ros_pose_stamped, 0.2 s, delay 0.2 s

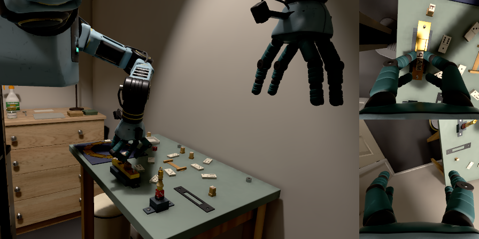R 462 -359 320, 0 0 -100, 0 100 0, 112, tips 19 -66 131, 19 66 131, -19 66 131, -19 -66 131. L 257 43 69, -6 25 -97, 91 40 4, 7, tips 19 13 131, 19 -10 133, -19 -20 109, -19 20 109. Base. Camera 148 -677 343, 35 92 -20, 94 -34 6
right_pose: {position: {x: 0.4618, y: -0.3594, z: 0.3197}, orientation: {x: 0.000, y: -1.000, z: 0.000, w: 0.001}}
right_gripper: {position: 0.1117}
right_thumb: {thumb_x: 0.0186, thumb_y: -0.0659, thumb_z: 0.1311}
right_index: {index_x: 0.0186, index_y: 0.0657, index_z: 0.1312}
right_middle: {middle_x: -0.0186, middle_y: 0.0657, middle_z: 0.1312}
right_ring: {ring_x: -0.0186, ring_y: -0.0657, ring_z: 0.1312}
left_pose: {position: {x: 0.2571, y: 0.0429, z: 0.0690}, orientation: {x: -0.540, y: -0.831, z: -0.089, w: 0.096}}
left_gripper: {position: 0.0075}
left_thumb: {thumb_x: 0.0191, thumb_y: 0.0134, thumb_z: 0.1311}
left_index: {index_x: 0.0186, index_y: -0.0103, index_z: 0.1326}
left_middle: {middle_x: -0.0186, middle_y: -0.0203, middle_z: 0.1088}
left_ring: {ring_x: -0.0186, ring_y: 0.0200, ring_z: 0.1095}
base: {forward: 0.0000, left: 0.0000, turn_left: 0.000}

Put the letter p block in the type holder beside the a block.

right_pose: {position: {x: 0.4617, y: -0.3597, z: 0.3195}, orientation: {x: 0.000, y: -1.000, z: 0.000, w: 0.001}}
left_pose: {position: {x: 0.2576, y: 0.0429, z: 0.0650}, orientation: {x: -0.537, y: -0.833, z: -0.090, w: 0.097}}
left_gripper: {position: 0.0000}
left_thumb: {thumb_x: 0.0186, thumb_y: 0.0040, thumb_z: 0.1280}
left_index: {index_x: 0.0186, index_y: 0.0059, index_z: 0.1254}
left_middle: {middle_x: -0.0186, middle_y: -0.0202, middle_z: 0.1096}
left_ring: {ring_x: -0.0186, ring_y: 0.0202, ring_z: 0.1096}
base: {forward: 0.0002, left: 0.0000, turn_left: 0.000}
